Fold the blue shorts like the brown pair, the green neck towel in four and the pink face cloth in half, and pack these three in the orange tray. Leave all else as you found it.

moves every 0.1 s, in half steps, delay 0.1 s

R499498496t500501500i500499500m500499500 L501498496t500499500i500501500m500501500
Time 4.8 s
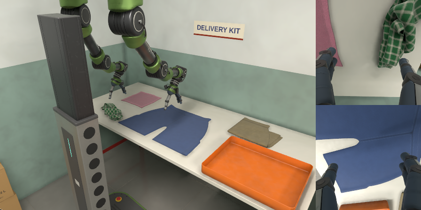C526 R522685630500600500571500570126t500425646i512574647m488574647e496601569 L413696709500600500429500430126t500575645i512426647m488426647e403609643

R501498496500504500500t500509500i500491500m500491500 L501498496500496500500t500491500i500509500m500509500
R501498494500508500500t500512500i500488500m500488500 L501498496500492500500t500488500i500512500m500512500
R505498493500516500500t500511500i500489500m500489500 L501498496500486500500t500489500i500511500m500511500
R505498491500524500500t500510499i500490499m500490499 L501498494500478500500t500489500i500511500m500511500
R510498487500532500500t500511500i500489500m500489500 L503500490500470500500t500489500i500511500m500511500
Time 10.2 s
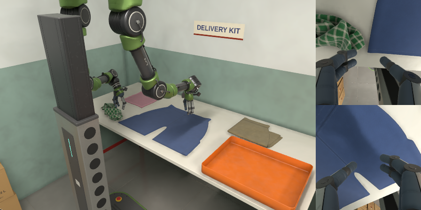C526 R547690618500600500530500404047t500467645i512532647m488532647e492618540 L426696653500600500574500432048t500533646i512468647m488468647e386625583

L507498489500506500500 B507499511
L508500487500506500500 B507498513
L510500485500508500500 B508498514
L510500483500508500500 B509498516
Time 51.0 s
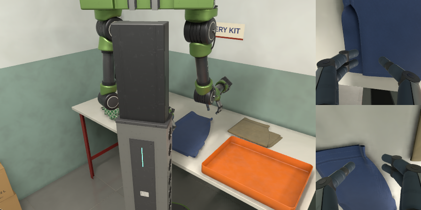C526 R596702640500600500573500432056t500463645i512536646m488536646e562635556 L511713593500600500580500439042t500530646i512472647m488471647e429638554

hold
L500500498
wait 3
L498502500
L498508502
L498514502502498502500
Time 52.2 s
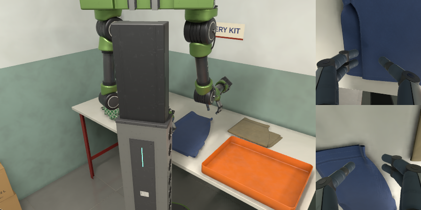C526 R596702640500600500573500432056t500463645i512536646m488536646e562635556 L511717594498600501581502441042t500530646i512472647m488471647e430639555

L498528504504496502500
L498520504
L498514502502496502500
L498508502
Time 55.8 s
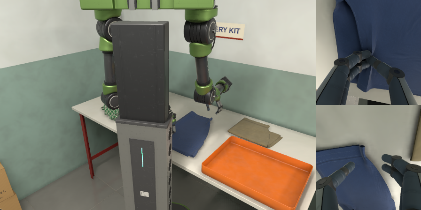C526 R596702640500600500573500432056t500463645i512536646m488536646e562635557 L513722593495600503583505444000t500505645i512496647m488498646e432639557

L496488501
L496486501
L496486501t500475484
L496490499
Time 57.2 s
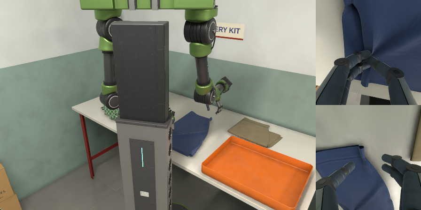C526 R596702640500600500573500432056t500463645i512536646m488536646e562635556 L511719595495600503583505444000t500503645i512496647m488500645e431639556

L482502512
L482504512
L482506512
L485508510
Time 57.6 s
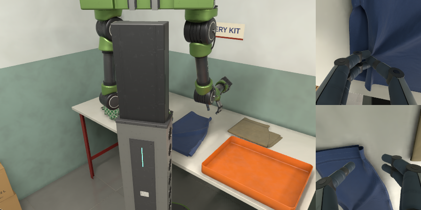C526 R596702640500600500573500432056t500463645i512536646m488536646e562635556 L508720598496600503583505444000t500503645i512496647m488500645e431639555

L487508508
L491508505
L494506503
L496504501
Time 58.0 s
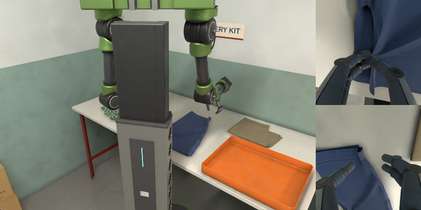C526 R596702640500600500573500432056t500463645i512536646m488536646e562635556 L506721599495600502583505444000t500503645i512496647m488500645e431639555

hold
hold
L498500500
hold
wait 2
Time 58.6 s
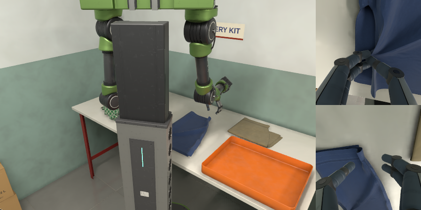C526 R596702640500600500573500432056t500463645i512536646m488536646e562635556 L506721600495600503583505444000t500503645i512496647m488500645e431639555

L496498499t500480487i500517490m500512493
L494498501t500500496i500499497m500494499
L492498501t500520500i500483499m500482501
L494498503t500527502i500476501m500477502
L494496503t500525502i500476501m500476502
L494496503t500516501i500486501m500484501
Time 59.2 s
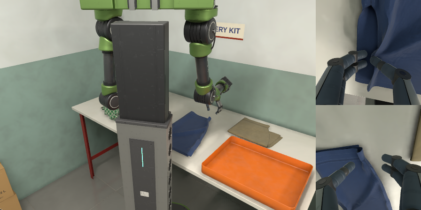C526 R596702640500600500573500432056t500463645i512536646m488536646e562635556 L505721600495600503583505444015t500518644i512484646m488486646e431639554

L494496501m500491500
L494496501t500505500i500498500
L494496503
L494498503t500501500
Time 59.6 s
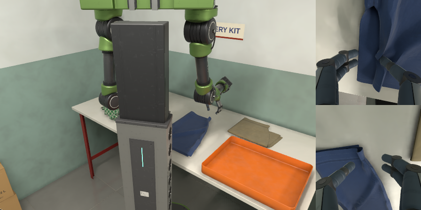C526 R596702640500600500573500432056t500463645i512536646m488536646e562635556 L504721601495600503583505444045t500533645i512471647m488471647e431639554

Lt500498500
Lt500497500
hold
hold
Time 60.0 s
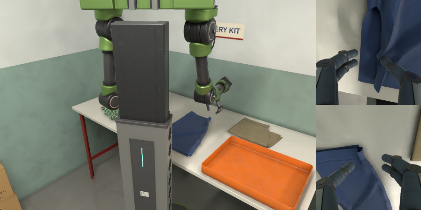C526 R596702640500600500573500432056t500463645i512536646m488536646e562635556 L503721601495600503583505444046t500533645i512470647m488470647e431638554

hold
L498492500
L498482502
L497472506
L497464510
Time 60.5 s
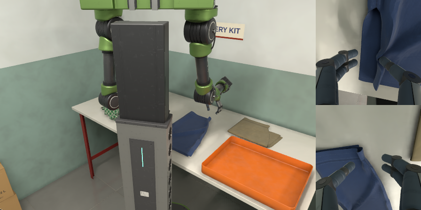C526 R596702640500600500573500432056t500463645i512536646m488536646e562635556 L503719602496600503583505444044t500532645i512470647m488470647e431638553

L498456518500504500500
L499450524500506498500
L502450534498510498500
L505452541497512496500
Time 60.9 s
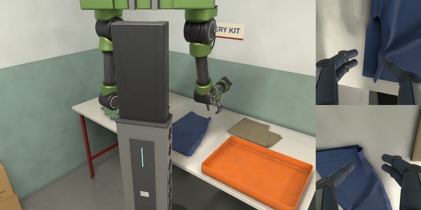C526 R596702640500600500573500432056t500463645i512536646m488536646e562635556 L503712605496600503581505442044t500532645i512470647m488470647e431638553

L506460547497512496500
L508464549497512496500
L508472547498512498500
L507478543498510498500
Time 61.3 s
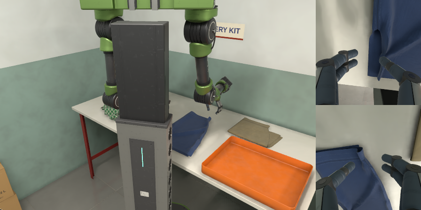C526 R596702640500600500573500432056t500463645i512536646m488536646e562635556 L504705613499600501577501436044t500532645i512470647m488470647e436639557

L506486533498508500500
L505490525
L502496514500504500500
hold
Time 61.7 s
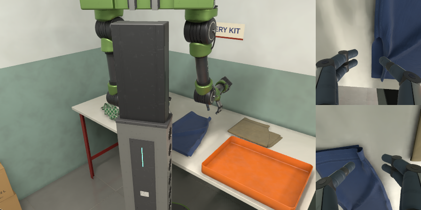C526 R596702640500600500573500432056t500463645i512536646m488536646e562635556 L506702619499600500574500433044t500532645i512470647m488470647e440639562

L498500500
hold
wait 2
R496498499t500504500i500496500m500496500 L504500488
R496500499t500505500i500495500m500495500 L511500479t500497500i500503500m500503500
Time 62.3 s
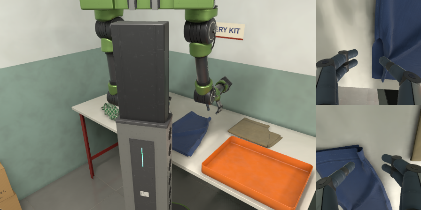C526 R596702640500600500573500432056t500463645i512536646m488536646e562635556 L506703619500600500574500432044t500532645i512470647m488470647e440639563

R494500501t500505500 L519500462500498500500t500498500i500501500m500501500
R494502501t500501500i500499500m500499500 L526500451t500496499i500503499m500503499
R494504501t500507498i500495499m500495499 L534502438t500500501i500499500m500499500
R492504501t500502500i500497500m500498500 L541504429500498498500t500501500i500499500m500499500
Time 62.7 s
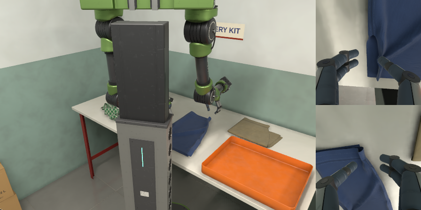C526 R595703641500600500573500432047t500468645i512532646m488531646e561635556 L509703613499600500574501433039t500529645i512472646m488472646e439639561

R492506503t500506499i500495499m500495499 L544506423
R490506503t500499501i500501501m500500501 L545506419
R492508503i500501501 L546506421500498498500
R492508501 L547508419
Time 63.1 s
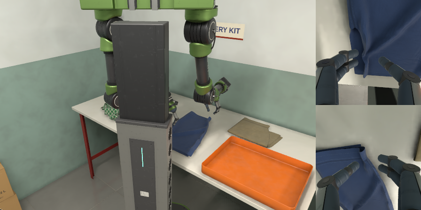C526 R594704641500600500574500432040t500472645i512528646m488528646e561635557 L517704601500600500575501434042t500530645i512471646m488471646e437639559

R492508501 L546510421498496500500
R490508501 L545510419
R490508501 L546510421
R490510501500498500500 L546510421500498498500
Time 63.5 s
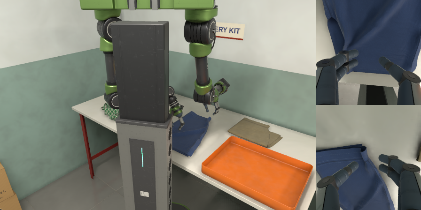C526 R593706642500600500573500432042t500470645i512529647m488529647e561635557 L525706587499600500576501435042t500530645i512471646m488471646e436639560

R490510501 L546512421500498498500
R492512501 L546514421
R492512501502498500500 L546516421498498498500
R492514501502496500500 L548516424500496498500
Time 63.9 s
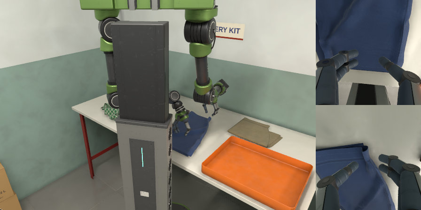C526 R591708642500600500574500433042t500470645i512529647m488529647e561635557 L534708574499600500577501436042t500530645i512471646m488471646e438639561

R490514499 L548518424
R490516499500496500500 L548518424
R492514497 L541518431498498500500
R492512499 L536514440
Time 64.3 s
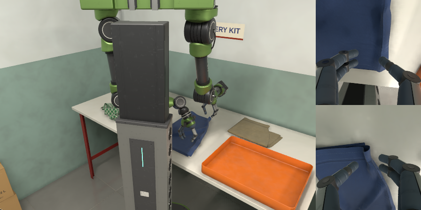C526 R590711642500600500576500434042t500470645i512529647m488529647e561635558 L542711561500600501578501437042t500530645i512471646m488471646e443639562

R494510497 L528512453
R494506499500498500500 L521508464
L511506477
R496500499
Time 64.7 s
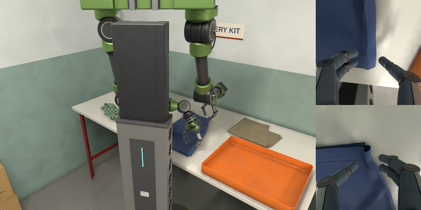C526 R589712642500600500576500435042t500470645i512529647m488529647e561635558 L547713554499600500578500438042t500530645i512471646m488471646e449639562

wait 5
L496498499
hold
hold
hold
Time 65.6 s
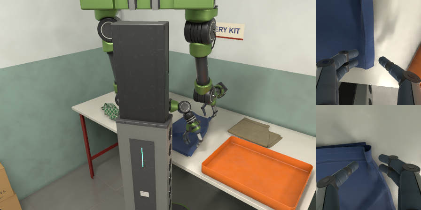C526 R589713642500600500576500435042t500470645i512529647m488529647e561635558 L547713553500600500578500438042t500530645i512471646m488471646e449639562

R498502500 L498504502500498500500
R498506500 L498508502
R498514500 L499514504500496500500
R496518498 L499518506
R496524499 L501524508500496498500
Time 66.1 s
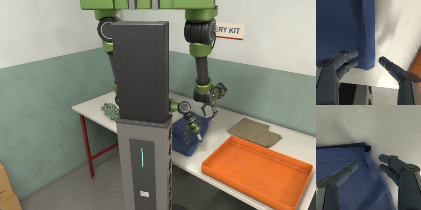C526 R589714642500600500576500435042t500470645i512529647m488529647e561635559 L547715553500600500579500438042t500530645i512471646m488471646e450639562

R496528499 L501526508500494500500
R498528500 L501526506
R498526500 L501524506500496500500
R498520500 L499520506
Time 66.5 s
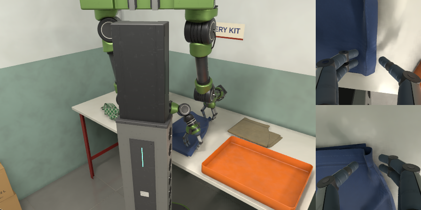C526 R589719642500600500576500435042t500470645i512529647m488529647e562634560 L548719555499600500581500441042t500530645i512471646m488471646e451639562

R498514500 L499514504502496498500
hold
hold
R496500498 L498500500500500500500
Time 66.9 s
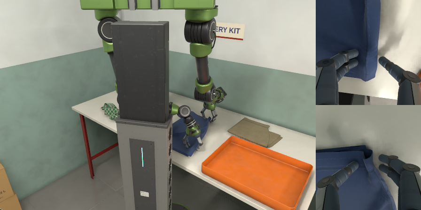C526 R589722643500600500576500435042t500470645i512529647m488529647e562634561 L548722556500600500582500442042t500530645i512471646m488471646e452639562

hold
hold
hold
L498498498
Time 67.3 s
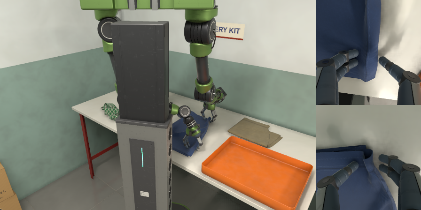C526 R589722642500600500576500435042t500470645i512529647m488529647e562634561 L548722556500600500582500442042t500530645i512471646m488471646e452639562

Rt500505500i500494500m500494500 Lt500496500i500505500m500504500
hold
Rt500505500i500494500m500494500 Lt500496500m500504500
Rt500505500i500494500m500494500 Lt500496500i500505500m500504500
Rt500505500i500494500m500494500 Lt500496500i500504500m500504500
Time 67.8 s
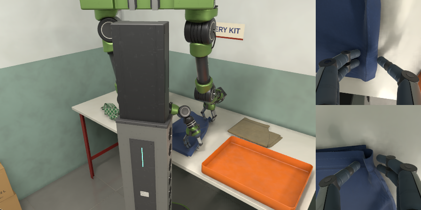C526 R589722642500600500576500435032t500475645i512524647m488524647e562634561 L548722556500600500582500442035t500527645i512476646m488475646e452639562

Rt500505500i500494500m500494500 Lt500496500i500504500m500504500
Rt500505500i500494500m500494500 Lt500496500i500504500m500504500
Rt500505500i500494500m500494500 Lt500496500i500504500m500504500
Rt500505500i500494500m500494500 Lt500496500i500504500m500504500
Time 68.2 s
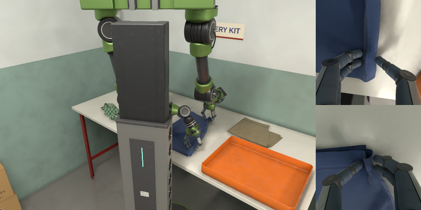C526 R589722642500600500576500435021t500480646i512517647m488517647e562634561 L548722556500600500582500442026t500522645i512480646m488479646e452639562

Rt500505500i500494500m500494500 Lt500496500i500504500m500504500
Rt500505500i500494500m500494500 Lt500496500i500504500m500504500
Rt500506500i500494500m500494500 Lt500496500i500505500m500504500
Rt500506499i500493499m500493499 Lt500496500i500505500m500504500
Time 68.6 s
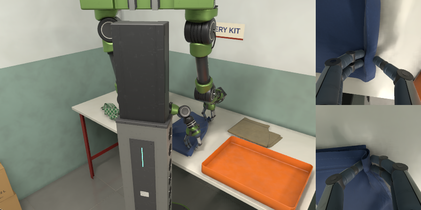C526 R589722642500600500576500435009t500485646i512511647m488511647e562634561 L548722556500600500582500442016t500518645i512484646m488483646e452639562

Rt500506500i500493499m500493499 Lt500496500i500505500m500504500
Rt500505500i500493499m500493499 Lt500496500i500505500m500504500
Rt500505500m500494500 Lt500496500i500505500m500504500
Rt500507497i500494497m500494497 Lt500496500i500505500m500505500
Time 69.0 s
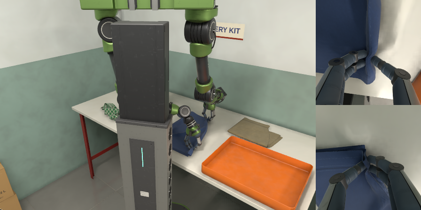C526 R589722642500600500576500435000t500490646i512506648m488506648e562634561 L548722556500600500582500442008t500513645i512489647m488488646e452639562

Rt500518491i500486493m500485493 Lt500496500i500506500m500505500
Rt500527484i500478488m500478488 Lt500496500i500506499m500505500
Rt500529482i500476487m500476486 Lt500496500i500506499m500505500
Rt500528483m500476487 Lt500495500i500506499m500506500
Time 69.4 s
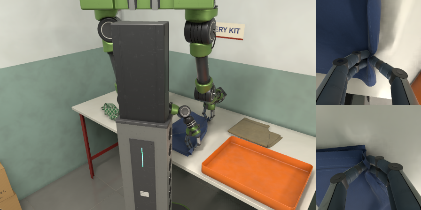C526 R589722642500600500576500435000t500492646i512504647m488505647e562634561 L548722556500600500582500442000t500509645i512494647m488492647e452639562

Lt500499500m500507499
Lt500494497i500506497m500506497
Lt500483492i500515493m500514493
Lt500473485i500522488m500520489
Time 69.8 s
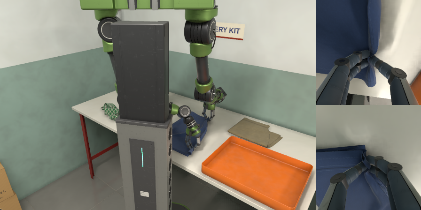C526 R589722642500600500576500435000t500492645i512503647m488504647e562634561 L548722556500600500582500442000t500509646i512495648m488495648e452639562

Lt500471482i500524486m500523487
Lt500472483
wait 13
R498496500 L496496499
R498492500 L494490501
R496488501 L494484503
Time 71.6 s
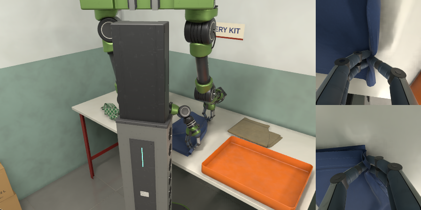C526 R589722642500600500576500435000t500492645i512503647m488504647e562634561 L548722556500600500582500442000t500507645i512496647m488495647e452639562

R494486501 L491478505
R494482503 L489472507
R494478503 L489466507
R494476503 L487464508
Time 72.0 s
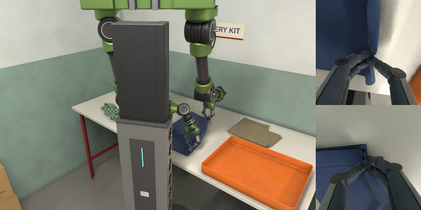C526 R588720643500600500576500435000t500492645i512503647m488504647e562634561 L547718557500600500582500442000t500507645i512496647m488495647e450639562

R492476503 L487464508
R492480503 L487468506
R494482503 L489472505
R496486501 L492478503
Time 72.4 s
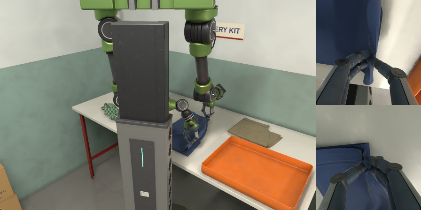C526 R587716644500600500576500435000t500492645i512503647m488504647e561634560 L545712558500600500582500442000t500507645i512496647m488495647e447639562

R496488501 L494482503
hold
hold
hold
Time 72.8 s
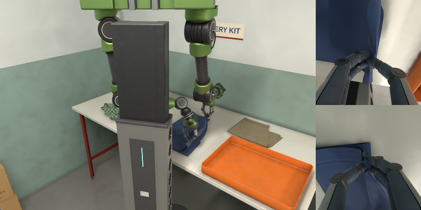C526 R587714644500600500576500435000t500492645i512503647m488504647e561635560 L544710559500600500582500442000t500507645i512496647m488495647e445639562

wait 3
R498494500 L496490501
R496488501 L491480505
R493482505 L485468508
R489476507 L478460511
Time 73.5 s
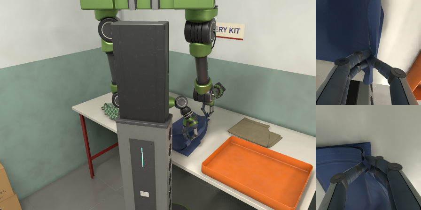C526 R587714644500600500576500435000t500492645i512503647m488504647e561635559 L544708560500600500582500442000t500507645i512496647m488495647e444639562

R487470510 L472450517
R484464512 L469440520
R482462514 L465436524
R482462516 L462436525
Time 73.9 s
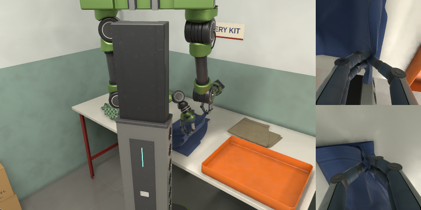C526 R585709646500600500576500435000t500492645i512503647m488504647e560635559 L539699563500600500582500442000t500507645i512496647m488495647e440639562

R482462518 L462438527
R482462518 L460438529500502500500
R480462518 L460440529500504500500
R478462517 L458442531500506500500
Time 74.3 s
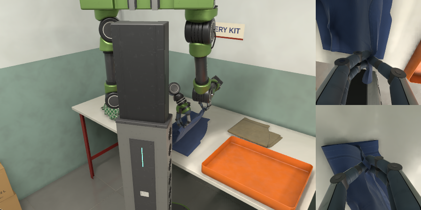C526 R582703649500600500576500435000t500492645i512503647m488504647e559635560 L533689568500600500581500442000t500507645i512496647m488495647e435639561

R477462519 L457444533
R477462519 L455444533500506502500
R477464521 L453446534500506502500
R475464521 L453448536502508502500
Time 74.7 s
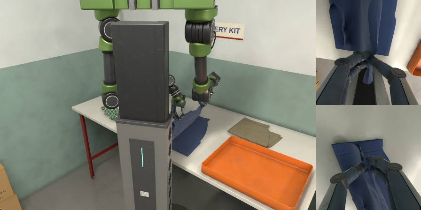C526 R578696653500600500576500435000t500492645i512503647m488504647e558634561 L526679573500600499579500439000t500507645i512496647m488495647e431639559

R475466523 L453452536502506500500
R475466523 L453454538502506500500
R473468523500502500500 L451454538500506500500
R471470524 L451456540
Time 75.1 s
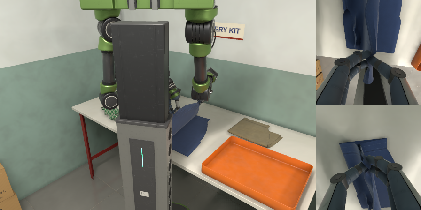C526 R574691657500600500576500435000t500492645i512503647m488504647e558634564 L518671580500600500577500436000t500507645i512496647m488495647e428638557

R471472524 L448458542500504502500
R470474526500502500500 L448462542
R470474526 L446462543
R470476526500504500500 L446464543502502500500
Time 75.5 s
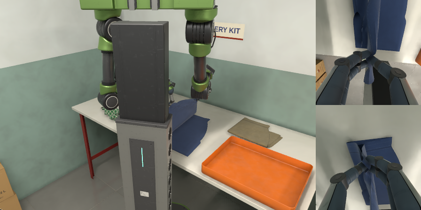C526 R569686661500600500576500435000t500492645i512503647m488504647e557633567 L509664587500600500576500435000t500507645i512496647m488495647e428638555

R468478528 L446466543502504500500
R468478528 L446470543
R470480526502502500500 L451472540
R475484521 L457478535500502502500
